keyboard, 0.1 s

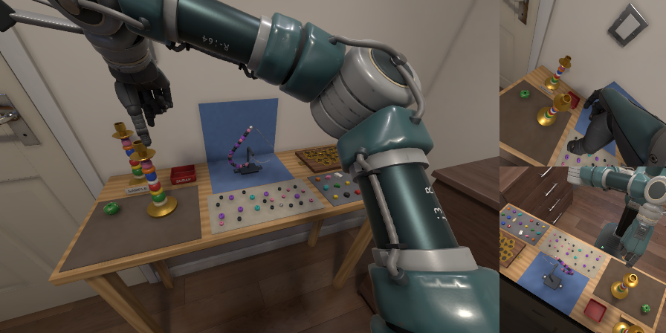R -203 139 344, 0 100 -1, -32 0 95, 47, tips 15 1 124, 15 84 118, 6 44 74, -10 40 66, -21 38 60. Base. Head -18 33. Camera 401, 0 55 83, 100 0 0

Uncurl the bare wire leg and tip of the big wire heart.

> d15 w12 x14 thumb 0 4 -7
